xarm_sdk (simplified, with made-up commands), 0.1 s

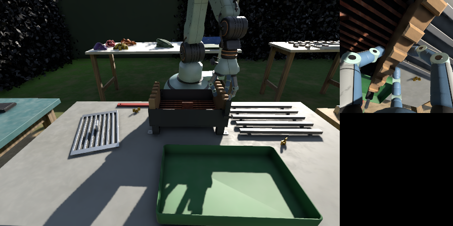R 339 61 149, 0 0 -100, 14 99 0, 50, tips 0 -33 147, 29 17 147, -29 17 147. Base. Camera 996 -228 451, -86 8 -50, 10 99 -2
arm.set_servo_cartesian([339.1, 60.7, 148.6, 179.9, 0.2, 171.8])
arm.set_gripper_position(301)
arm.move_thumb(0.0, -33.1, 146.8)
arm.move_index(28.6, 16.6, 146.7)
arm.move_middle(-29.0, 16.7, 146.7)
base.move(0.0, 0.0, 0.0)

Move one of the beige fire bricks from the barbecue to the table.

arm.set_servo_cartesian([339.2, 60.7, 148.8, 179.9, 0.2, 171.9])
arm.set_gripper_position(156)
arm.move_thumb(0.0, -19.8, 146.9)
arm.move_index(17.6, 10.3, 146.7)
arm.move_middle(-17.4, 10.4, 146.7)
